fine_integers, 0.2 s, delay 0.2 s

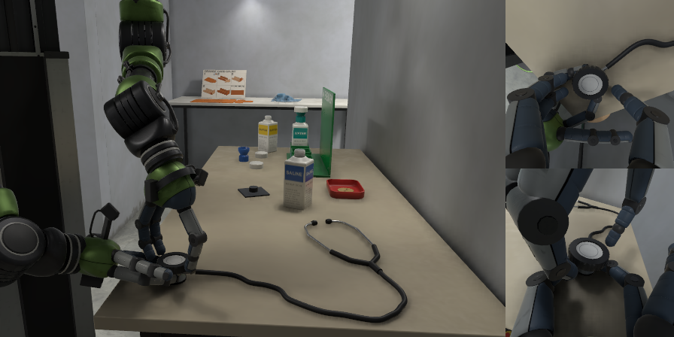R 395 -53 20, 75 61 -25, 66 -70 28, 62, tips 0 -22 147, 12 104 128, -12 10 143. L 395 -52 44, 0 -1 -100, 99 -11 0, 64, tips 0 41 145, 12 -41 147, -12 -40 147. Base. Camera 812 -499 344, -50 83 -25, 86 52 1
39529,-5284,1978,-20399,-10859,-17625,6205,0,-2211,14668,1151,10366,12782,-1151,1043,14262,39499,-5200,4351,23364,20962,-118,6433,0,4130,14519,1152,-4072,14688,-1151,-3952,14673,0,0,0

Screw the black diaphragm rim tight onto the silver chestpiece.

39476,-5279,1925,-20414,-10838,-17586,4739,0,-1182,14383,1152,10340,12819,-1151,-893,13206,39529,-5292,4690,19454,24626,-128,6404,0,4101,14517,1151,-4033,14686,-1151,-4053,14670,-6,-5,-1
